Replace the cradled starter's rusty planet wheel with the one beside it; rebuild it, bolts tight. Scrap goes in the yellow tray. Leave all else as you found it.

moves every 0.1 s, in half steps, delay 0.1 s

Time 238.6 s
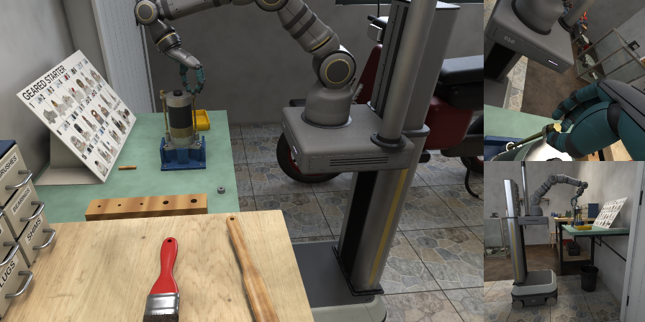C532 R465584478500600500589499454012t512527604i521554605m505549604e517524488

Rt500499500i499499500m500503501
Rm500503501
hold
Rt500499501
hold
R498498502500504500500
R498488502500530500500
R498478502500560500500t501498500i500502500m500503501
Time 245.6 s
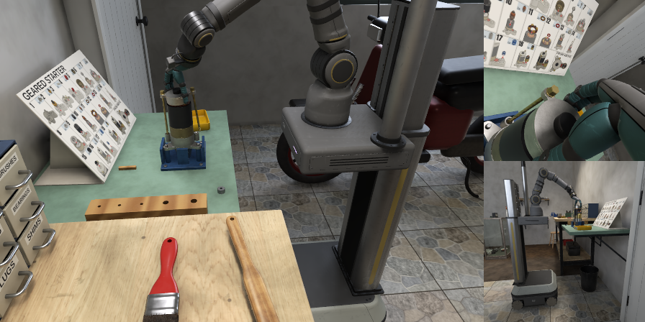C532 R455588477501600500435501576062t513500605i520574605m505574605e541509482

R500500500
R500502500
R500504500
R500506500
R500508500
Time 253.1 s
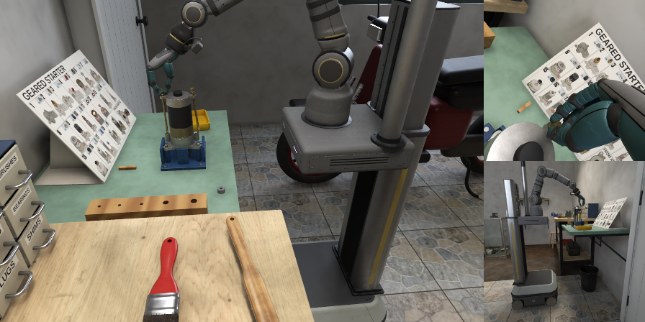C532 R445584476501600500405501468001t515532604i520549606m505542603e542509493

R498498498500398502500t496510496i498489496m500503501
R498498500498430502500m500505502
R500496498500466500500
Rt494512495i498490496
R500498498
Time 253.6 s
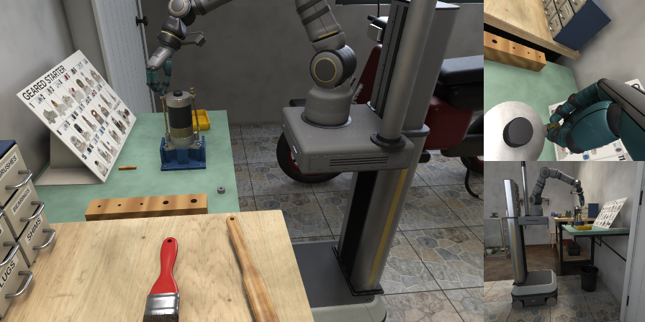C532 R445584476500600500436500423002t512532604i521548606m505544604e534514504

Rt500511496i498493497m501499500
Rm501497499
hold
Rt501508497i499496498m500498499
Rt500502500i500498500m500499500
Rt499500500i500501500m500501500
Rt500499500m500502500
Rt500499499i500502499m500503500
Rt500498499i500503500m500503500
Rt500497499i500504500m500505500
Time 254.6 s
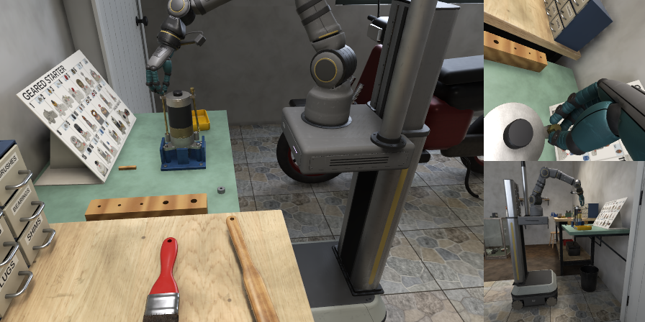C532 R445584476500600500437500423006t511529604i521548605m505548605e533514503

Rt500497500i500504500m500503500
Rt500498500
Rt501499500m500501500
R500496500500508500500t502499501
R502484500500534500500i499501501m500501501
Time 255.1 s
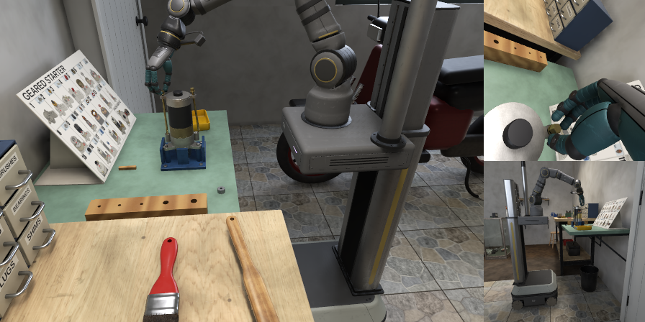C532 R445584476500600500436500423013t511526604i521552605m505552605e533514503

R502474500500560500500t501495501i499505501m500505501
R506474501500568500500t501490500i499510500m500510500
R506482501500560500500t500485500i500515500m500515500
R508490503500550500500t500482500i500518500m500518500
R506494503500544500500t500481500i500519500m500519500
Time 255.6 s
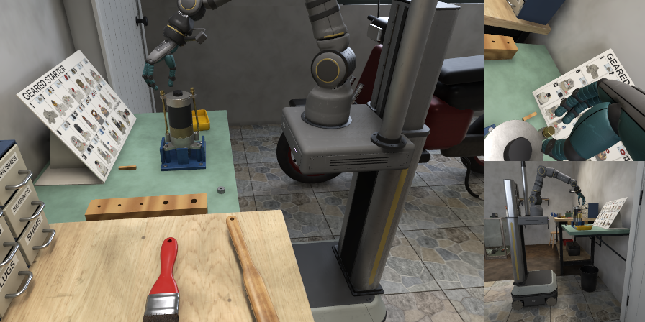C532 R446580476500600500410500456036t512515605i520564606m505564605e541509496

R508496501500542500500t500481500i500518500m500519500
R510498501500540500500t500483499i500515499m500516500
R510498501500540500500i500510499
R510498501500542500500
R512498501500542500500
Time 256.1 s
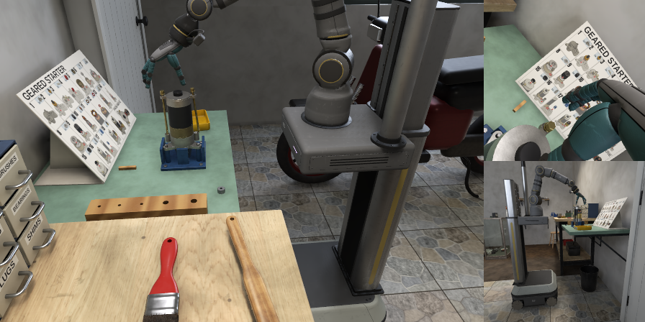C532 R448579476500600500401500487081t512492604i520588605m505587606e547507491

R512498501500542500500
R512498501500540500500
R512498501500540500500
R510500503500542500500
R508500503500542500500
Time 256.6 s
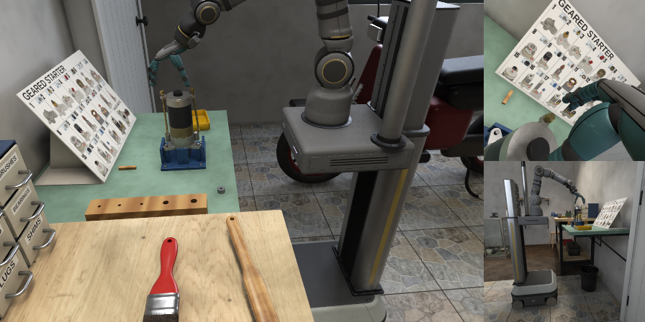C532 R451579476500600500402500519081t512490603i520587605m505588606e550506488

R506500501500542500500
R506498501500540500500
R508500501500540500500
R508500501500540500500
R508500501500542500500
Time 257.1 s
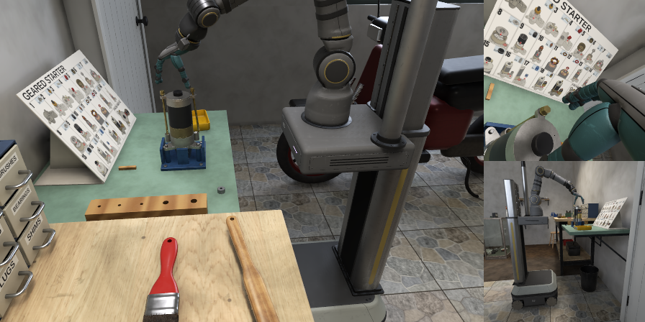C532 R453579477500600500413500550081t512490603i520587605m505588606e549507487

R508500503500542500500
R510500503500542500500
R510500503500538500500
R506500501500524500500
hold
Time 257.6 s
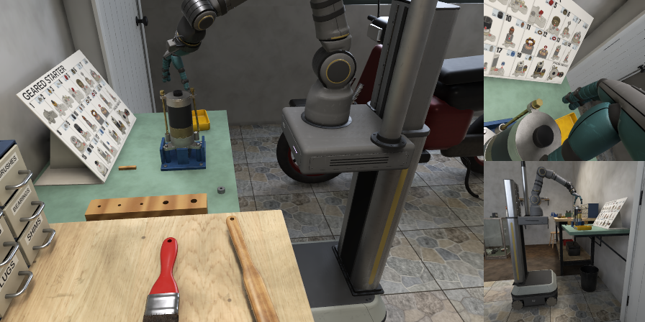C532 R455579477500600500433500575081t512490603i520587605m505588606e545508485

hold
R500502502
R500516500
R500530500
R500540500
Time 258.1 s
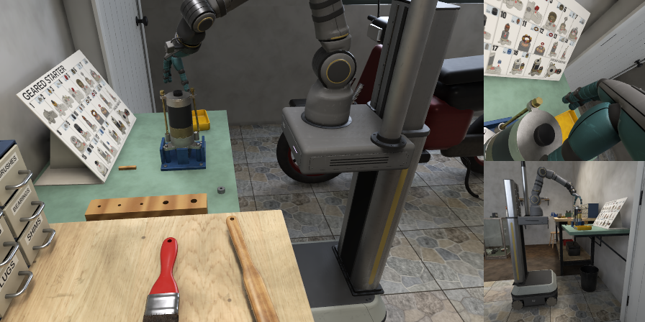C532 R455580477500600500435500576081t512490603i520587605m505588606e544508485

R500542500
R500540500
R500538500
R500526502
hold
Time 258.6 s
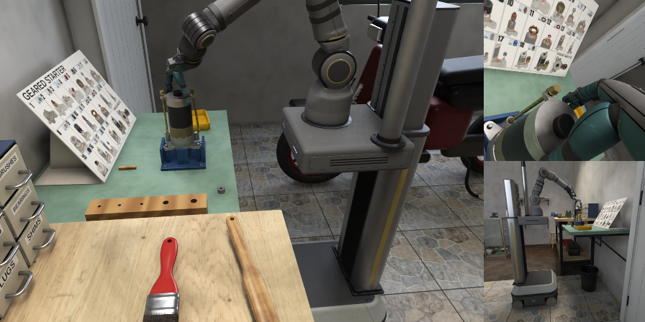C532 R455589476500600500435500576081t512490603i520587605m505588606e541509485

hold
Rt500506501i500498500m500498500
Rt500508501i500495500m500496500
Rt500508501i500496500m500496500
Rt500505500i500502499m500496500
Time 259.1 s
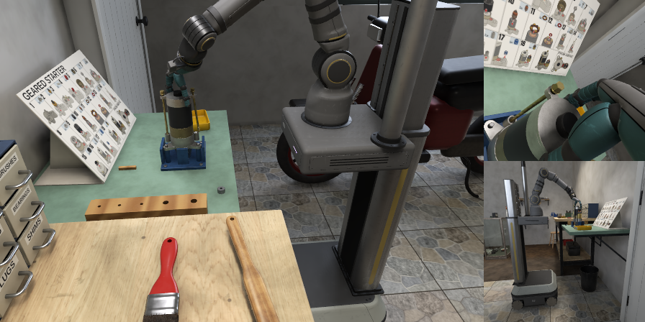C532 R455590477500600500435500576075t512496604i520582606m505586605e540509485

Rt500504500i500506498m500496500
Rt500499500m500496500
Rm500495500
Rm500495500
Rm500495500
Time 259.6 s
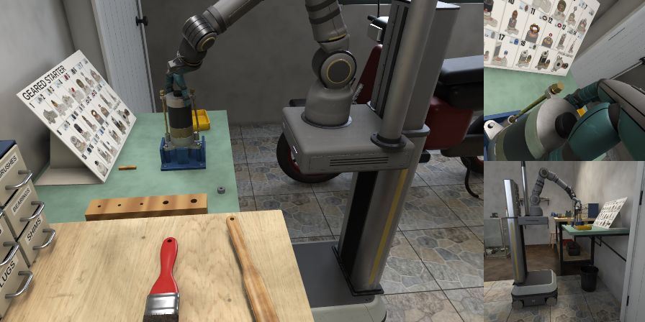C532 R455590477500600500435500576071t512498604i519583606m505580605e540509485

Rm500495500
Rm500495500
Rt500505501i500502500m500498500
Rt501515501i500497501m500494499
Rt501524500i500491502m500490498
Rt501525499i500490502m500488498
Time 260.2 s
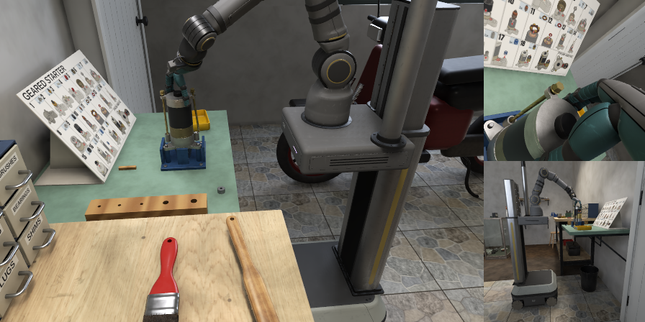C532 R455590477500600500435500576068t513499605i519584606m505576605e540509485

R498494502i500491502m500485498
R498490502m500485498
R498486502t500523499
R500488500
R500490500
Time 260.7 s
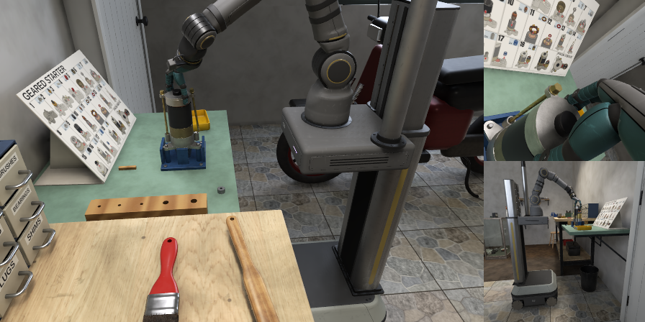C532 R455589477500600500435500576063t513502605i520580607m505576605e541509485

hold
hold
hold
hold
R498500502500498500500
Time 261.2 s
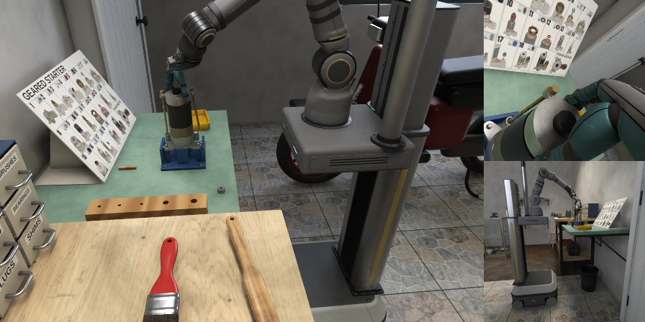C532 R455588477500600500435500576063t512502605i520580607m505576605e541509485

R498504502500496500500
R500506502500494500500
R500506502500494500500
R500506504500494500500
R500508504500494500500
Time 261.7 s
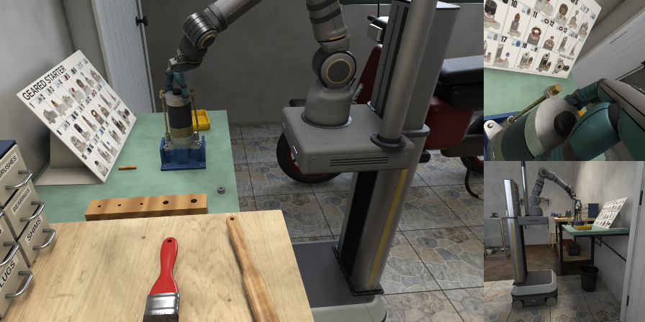C532 R455589477500600500432500574063t512502605i520579607m505576605e541509485

hold
hold
Rt502523499i499494501
hold
hold
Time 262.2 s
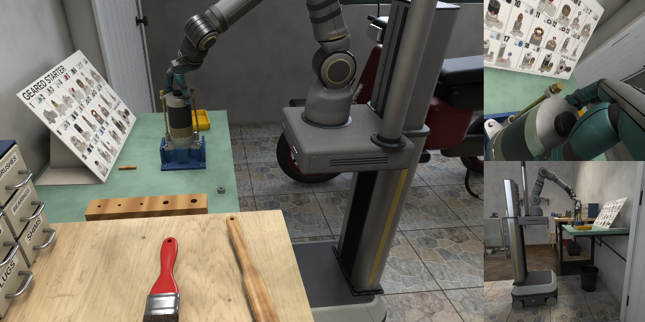C532 R455590477500600500431500572063t512502605i520579607m505575605e541509485

Rt500512500i500497500m500493499
Rt499500500i501500500m500501500
Rt499499500i500501500
Rt499498500i500502500m500501500
Rt500498500m500502500
hold
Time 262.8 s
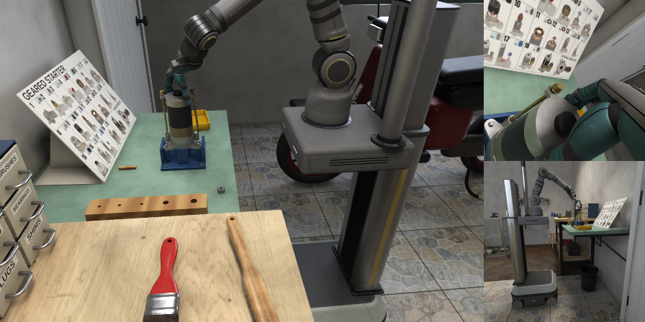C532 R455590477500600500431500572068t512499605i520582607m505578605e541509485

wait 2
R500484500
R498458500
R496442500t500503499i500506498m500494500
R494444501t500509499m500489500
R492460501t500510499m500488500
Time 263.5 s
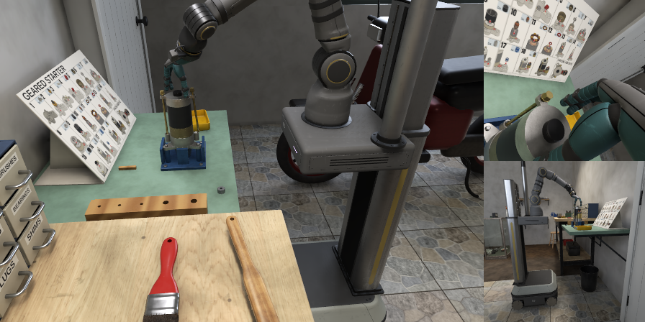C532 R455583477500600500431500572067t513500605i520583606m505576605e544508485

R490478501500498498500t500511500m500488500
R490490499t500512500m500488500
R490496501t500512500m500488500
R490500501t500510500m500492500
R490500501t500509500m500494500
